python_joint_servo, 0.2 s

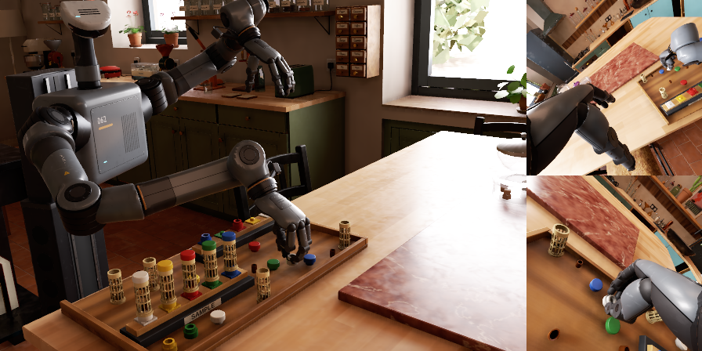R joints 50 45 -45 91 32 -82 65, 698 -213 46, 0 0 -100, 94 -34 0, 13, tips 17 31 123, 25 61 124, 6 60 124, -13 40 63. L joints 90 85 -51 105 -84 83 -150, 505 161 334, 0 0 -100, -97 26 0, 96, tips 17 13 122, 29 -106 123, 6 -107 125, -18 -107 121. Torso joints 655. Camera 1048 -1196 549, -37 88 -30, 93 37 -4
right.servo_j([0.873, 0.780, -0.782, 1.588, 0.562, -1.435, 1.138])
right.gripper.move(0.013)
right.move_thumb(0.017, 0.031, 0.123)
right.move_index(0.025, 0.061, 0.124)
right.move_middle(0.006, 0.060, 0.124)
right.move_ring(-0.013, 0.040, 0.063)
left.servo_j([1.572, 1.477, -0.897, 1.826, -1.467, 1.454, -2.612])
left.gripper.move(0.096)
left.move_thumb(0.017, 0.013, 0.122)
left.move_index(0.029, -0.106, 0.123)
left.move_middle(0.006, -0.107, 0.125)
left.move_ring(-0.018, -0.107, 0.121)
torso.move(0.655)

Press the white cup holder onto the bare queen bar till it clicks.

right.servo_j([0.871, 0.794, -0.762, 1.710, 0.601, -1.473, 1.082])
right.gripper.move(0.000)
right.move_thumb(0.017, 0.035, 0.122)
right.move_index(0.025, 0.058, 0.124)
right.move_middle(0.006, 0.057, 0.123)
right.move_ring(-0.013, 0.040, 0.060)
left.servo_j([1.571, 1.478, -0.897, 1.825, -1.466, 1.453, -2.613])
